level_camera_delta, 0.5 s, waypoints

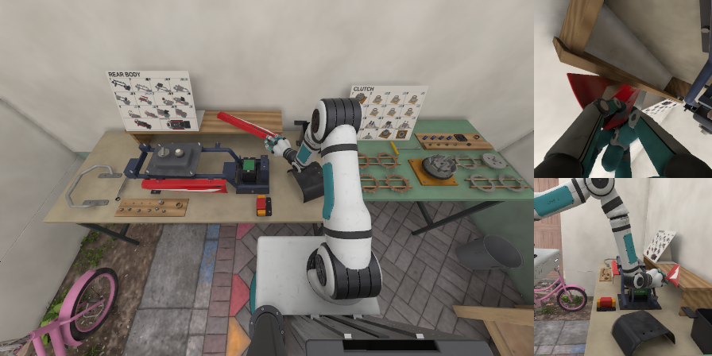R 16 707 712, -58 16 80, -77 -43 -48, 7, tips 0 -6 145, -21 8 86, 8 12 148, -7 11 147, 14 7 110. Base. Head 0 57. Camera 906, 0 84 54, 100 0 0

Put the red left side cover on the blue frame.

R499478500465501519493t500522483i502499507m497486493r501490497l506499488 B500500500
